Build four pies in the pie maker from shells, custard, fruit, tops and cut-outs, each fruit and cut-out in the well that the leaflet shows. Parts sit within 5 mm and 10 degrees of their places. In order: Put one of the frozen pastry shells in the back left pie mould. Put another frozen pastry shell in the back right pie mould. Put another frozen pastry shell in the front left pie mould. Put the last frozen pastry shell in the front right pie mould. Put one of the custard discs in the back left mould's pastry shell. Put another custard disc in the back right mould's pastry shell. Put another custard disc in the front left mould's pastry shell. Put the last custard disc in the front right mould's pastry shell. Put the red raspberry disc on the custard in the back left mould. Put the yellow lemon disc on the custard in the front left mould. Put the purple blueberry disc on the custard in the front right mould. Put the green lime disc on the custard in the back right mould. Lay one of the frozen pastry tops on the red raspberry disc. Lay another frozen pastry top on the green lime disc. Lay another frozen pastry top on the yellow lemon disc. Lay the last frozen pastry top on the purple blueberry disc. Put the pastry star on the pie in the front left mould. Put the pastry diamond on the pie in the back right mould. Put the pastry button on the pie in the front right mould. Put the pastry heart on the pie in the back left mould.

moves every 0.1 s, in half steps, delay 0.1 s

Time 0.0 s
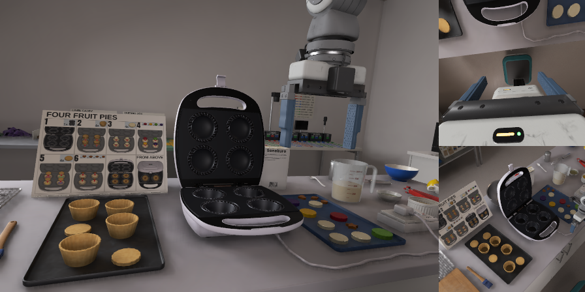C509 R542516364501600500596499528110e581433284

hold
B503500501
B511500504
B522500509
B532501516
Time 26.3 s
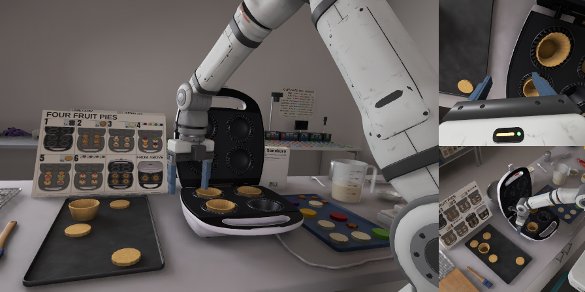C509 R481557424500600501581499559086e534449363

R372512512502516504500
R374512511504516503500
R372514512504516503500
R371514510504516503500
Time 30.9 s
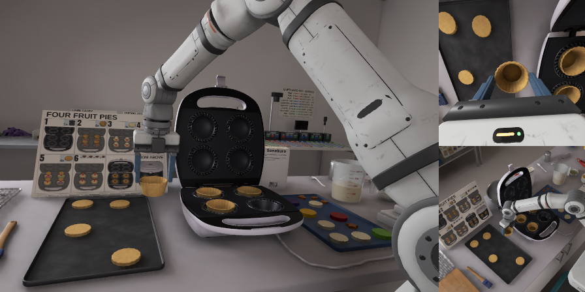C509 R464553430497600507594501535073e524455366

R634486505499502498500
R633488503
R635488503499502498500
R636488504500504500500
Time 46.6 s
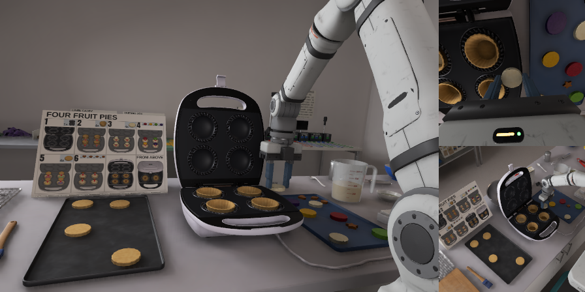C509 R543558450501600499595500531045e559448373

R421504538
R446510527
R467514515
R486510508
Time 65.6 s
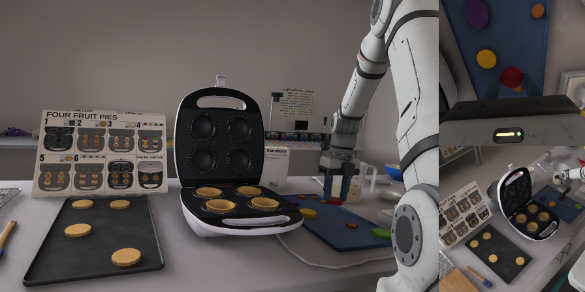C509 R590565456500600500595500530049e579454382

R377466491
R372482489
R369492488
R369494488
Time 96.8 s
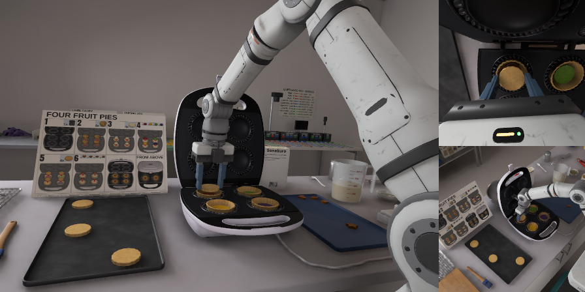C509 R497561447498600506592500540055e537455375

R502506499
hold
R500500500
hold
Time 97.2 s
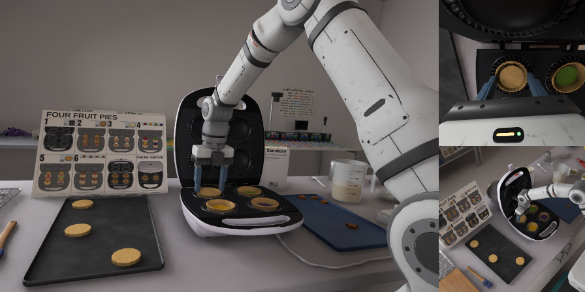C509 R497563448498600506592500540067e537455376

hold
R497482495
R491464487
R477462460498500501500
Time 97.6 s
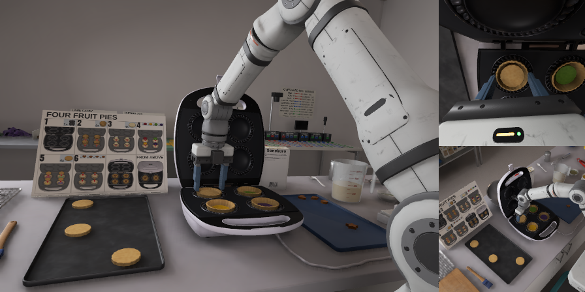C509 R496561447498600507592500540067e537455375

R460474433
R445490409497502499500
R435502396
R433514388497502499500
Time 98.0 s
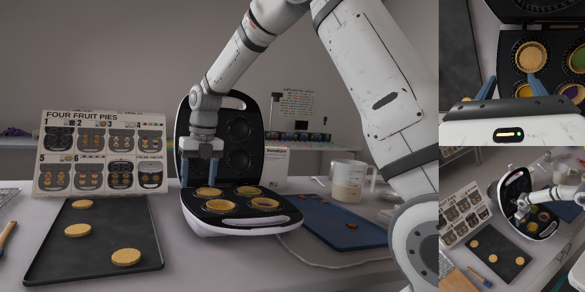C509 R487557432498600505592500539067e536450367

R433518388495502498500
R434520390495502498500
R434522390496502500500
R434524390496502500500
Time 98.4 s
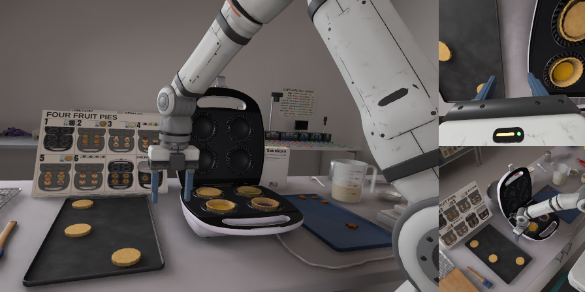C509 R474561409499600503592500538067e530448358

R435528392495502498500
R443534406
R452540423496502500500
R472538452
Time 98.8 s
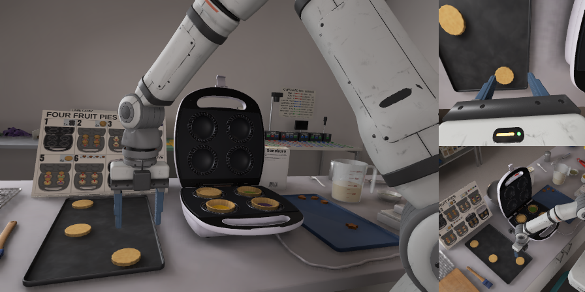C509 R461567388500600501593500537067e522449350

R487536475
R495522491
R499508498
hold
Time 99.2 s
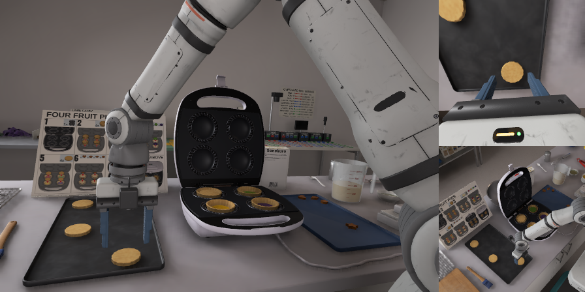C509 R458573383500600500593500536067e517451350

hold
hold
R501512502
R501524502502500499500
R501532502
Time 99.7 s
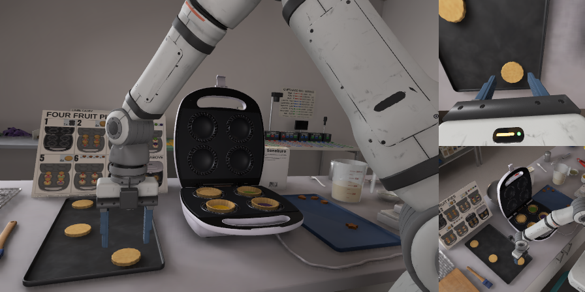C509 R458574383499600500593501536067e517452350

R500528500
R502520499
R502512499
hold
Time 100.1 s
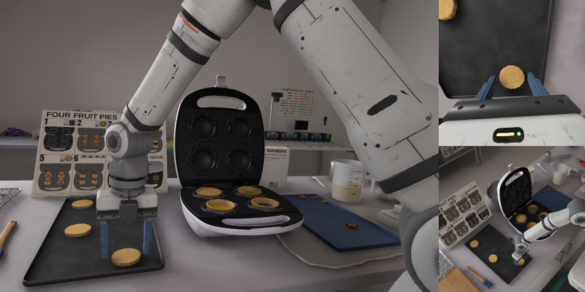C509 R458579383500600501593500536067e514454352

R500502500
R500500500500500500485
hold
R500500500
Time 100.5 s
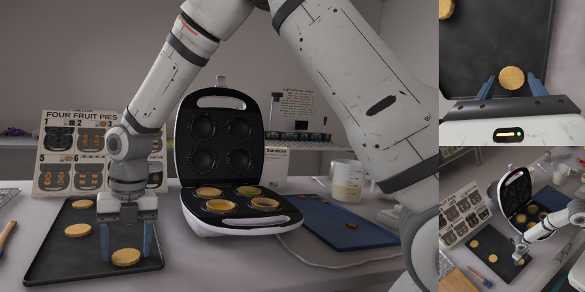C509 R458580383500600501593500536066e514454352

hold
hold
hold
R501480502500500500496
R505456504
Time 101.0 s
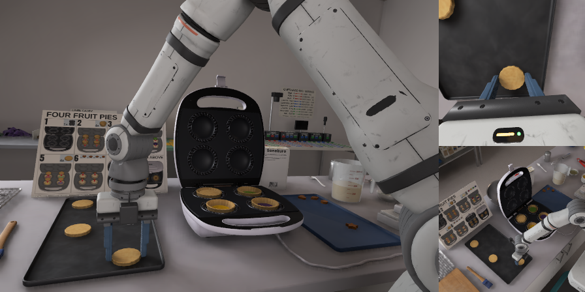C509 R458580383500600500593500536055e514454352

R517430518
R533418537
R554426559
R572446579
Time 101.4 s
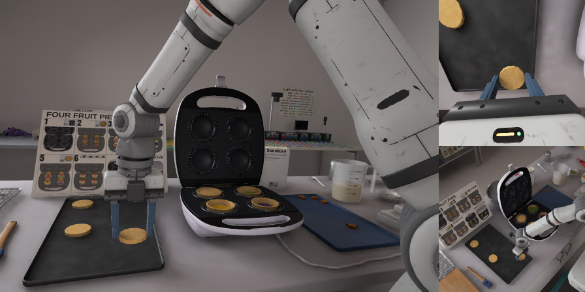C509 R462568387500600501593500536055e522449350

R583468592499502498500
R588482596
R589492595500502500500
R590496597502502499500
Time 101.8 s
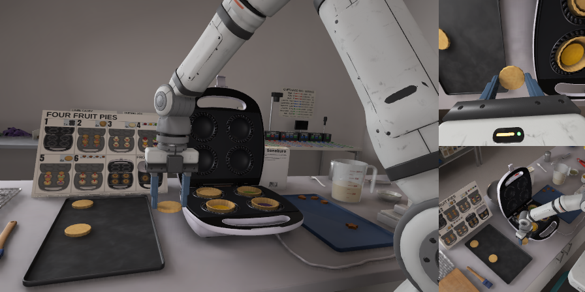C509 R478560405500600499594500535055e532446355

R590498597502504499500
R590498597
R590496597
R592496596501502497500
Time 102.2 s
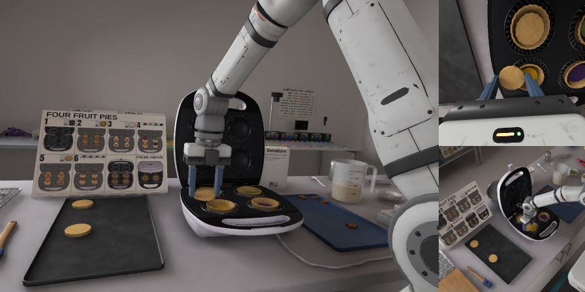C509 R497559425499600499594501533055e539447363

R590498597
R589500595502502499500
R580502586
R568504572500502500500
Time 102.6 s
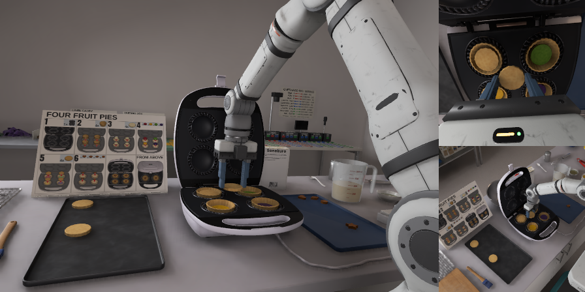C509 R515558445500600499595500532055e546451374

R548510551
R530514531
R514510513
hold
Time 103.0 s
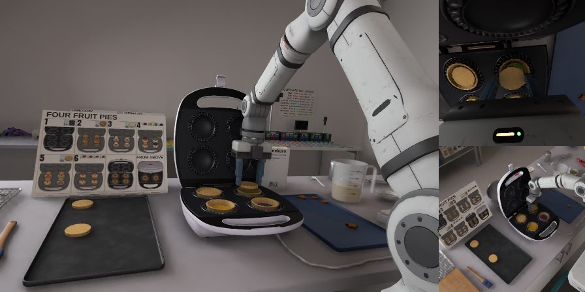C509 R526560457500600499595501532055e550455381

hold
hold
hold
R499506498502500499500
R501512497
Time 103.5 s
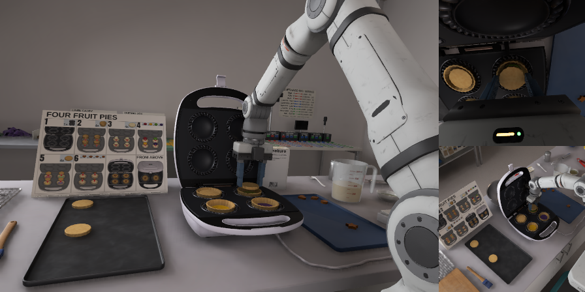C509 R527560458500600499595500532055e550455382

R501514497
R500510500500500500511
R500506500
hold
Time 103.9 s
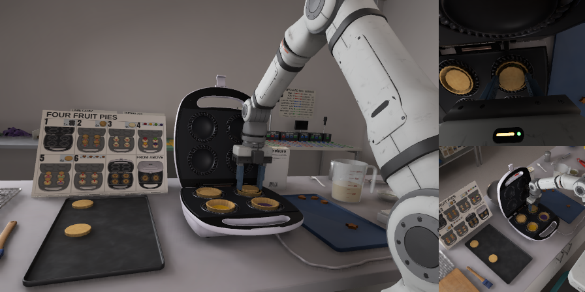C509 R527563457501600500595500532055e550456382

hold
hold
hold
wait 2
R496482497501500502500
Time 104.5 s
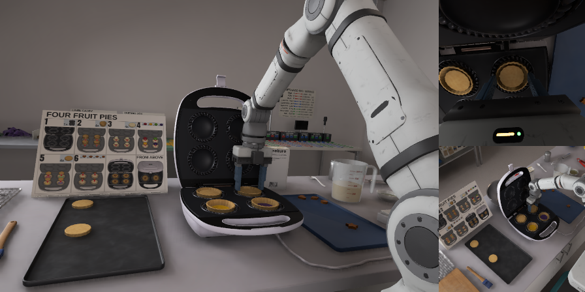C509 R527563457501600500595499532066e550456382

R486464494
R457460480
R427470466
R401484455
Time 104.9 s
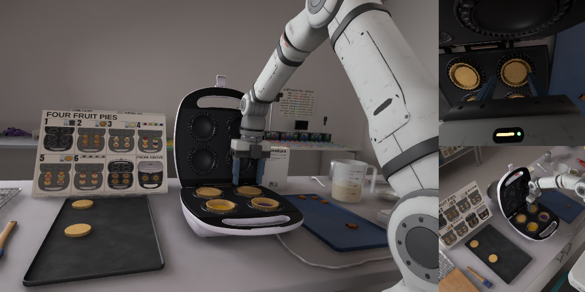C509 R523558455500600501595500532066e549454379

R389496448
R384506444
R382512445
R382514445498502501500
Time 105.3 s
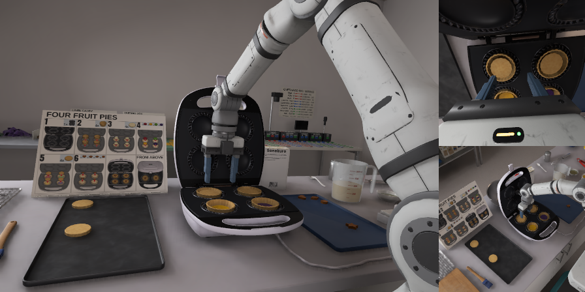C509 R501556445500600501595500531066e540453374

R383514447
R383512447
R382512445
R382512445
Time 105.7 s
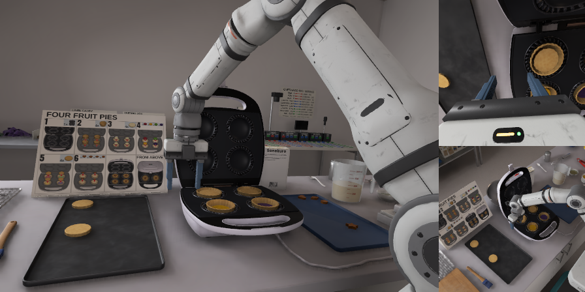C509 R476559434500600500595500531066e528456371

R383514447
R383514447
R383514447
R385518446
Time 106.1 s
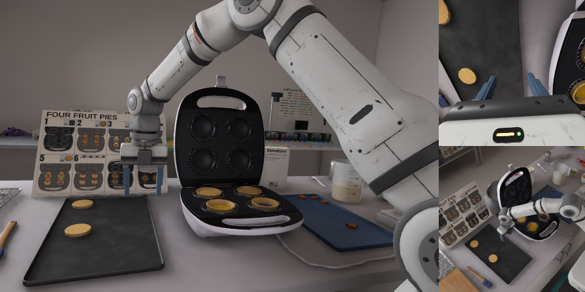C509 R452562422500600500595500531066e514462368

R388522447
R400528454
R417534463
R448536475
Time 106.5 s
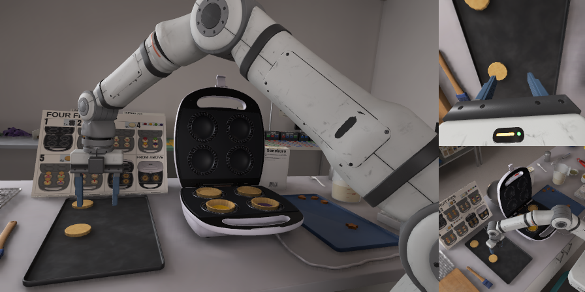C509 R429566411500600501595500531066e501473365

R476534488
R492520498501502502500
hold
hold
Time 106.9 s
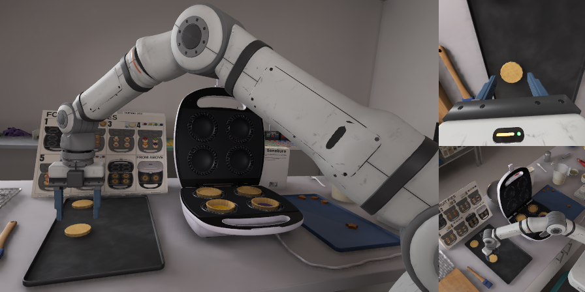C509 R421573408500600501595500530066e495479364

R502498499
R502500499
R502512499498500501500
R502524499
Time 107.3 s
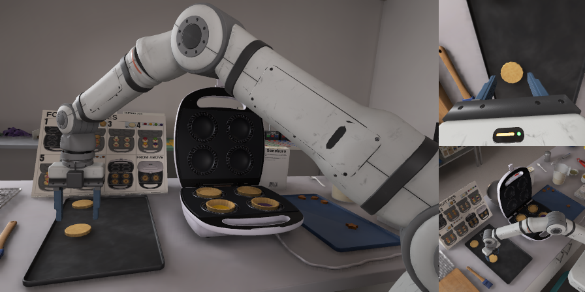C509 R421573408500600501595500530066e495479364

R500530500
R500526500500498500500
R500518500
R500512500
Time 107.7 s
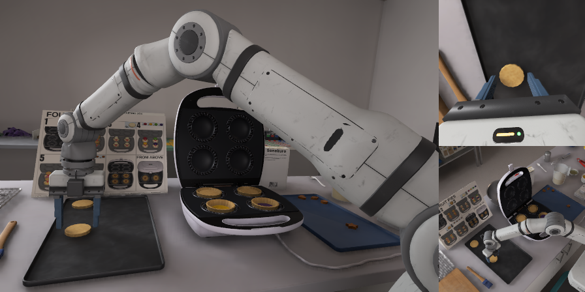C509 R421578407499600500595501530066e494481365

hold
hold
R502498499500500500486
R502500499
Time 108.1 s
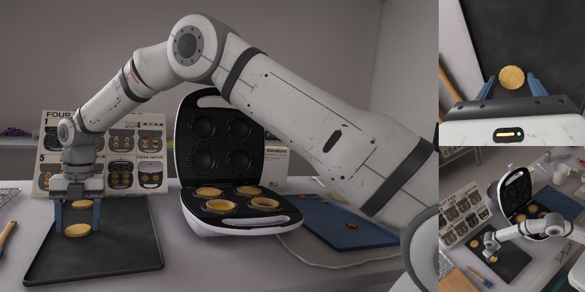C509 R421580407499600500595501531066e494482365

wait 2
R500500500
hold
R500500500500500500496
hold
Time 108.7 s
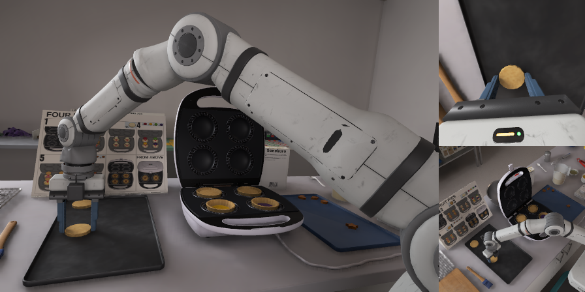C509 R422580407500600500595500531055e494482365

hold
R508484502
R520468503499500498500
R549458508
R579460512
R602460518
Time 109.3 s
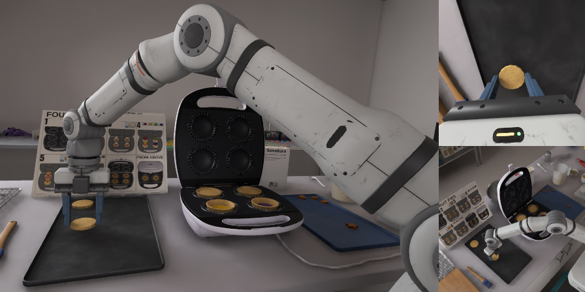C509 R426575408500600500595500531055e498477365

R612462519
R617464519
R620466520
R620468520
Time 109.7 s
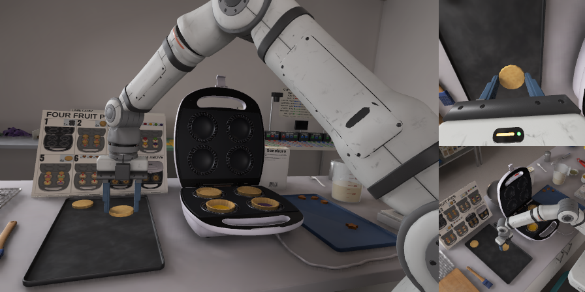C509 R449567412500600499595500531055e512462364

R620468520
R620468520
R620468520
R619472518
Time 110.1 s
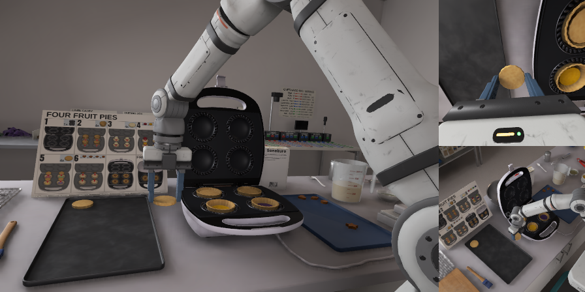C509 R474561417500600499595501531055e528451362

R614476518
R602488518
R583500515502500499500
R553516510
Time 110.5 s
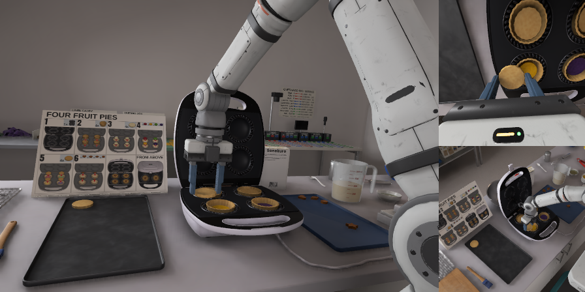C509 R497556421500600499595501531055e541444359

R528524505
R510518502
hold
R500500500
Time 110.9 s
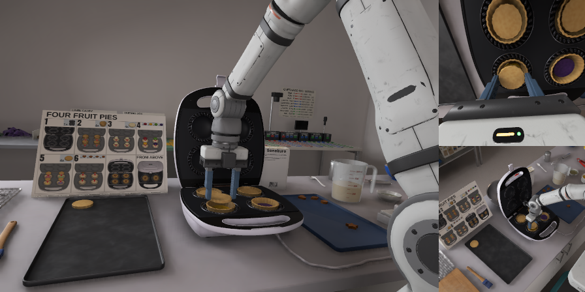C509 R505560422500600500595500531055e543444361

hold
hold
hold
R502506499
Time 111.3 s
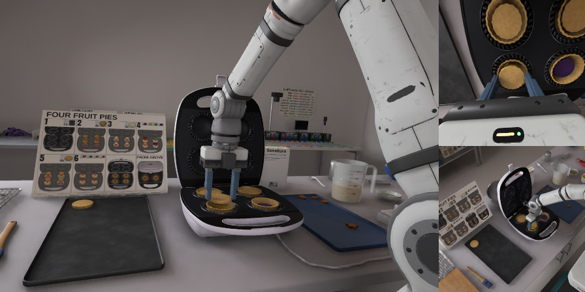C509 R505560422500600500595500531055e543444361

R503514501
R503516501
R500512500500500500511
hold
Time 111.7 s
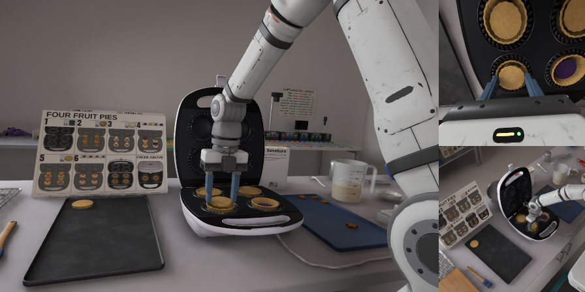C509 R505562422500600500595500531055e543445362

R500502500
hold
hold
hold
R490486503
